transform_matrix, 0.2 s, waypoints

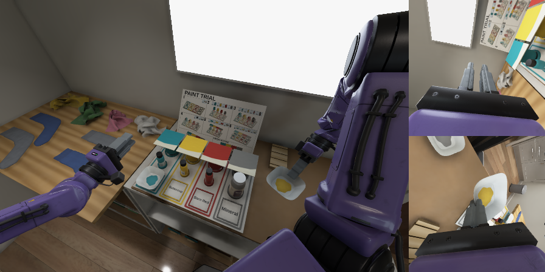R 242 -455 194, -10 58 -81, -13 80 59, 2. L 566 11 301, 64 -77 0, 0 0 -100, 18. Base. Camera 123 -38 684, 63 -34 -70, -47 -88 0
right matrix: -0.985 -0.135 -0.104 0.242 -0.170 0.796 0.580 -0.455 0.005 0.590 -0.808 0.194; gripper: 0.002
left matrix: -0.767 -0.003 0.642 0.566 -0.642 -0.003 -0.767 0.011 0.004 -1.000 0.001 0.301; gripper: 0.018
base: 0.000 0.000 0.000

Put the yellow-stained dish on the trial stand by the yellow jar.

right matrix: -1.000 0.003 0.003 0.278 0.004 0.804 0.595 -0.389 -0.001 0.595 -0.804 0.194; gripper: 0.000
left matrix: -0.767 -0.004 0.642 0.566 -0.642 -0.003 -0.767 0.011 0.005 -1.000 0.000 0.301
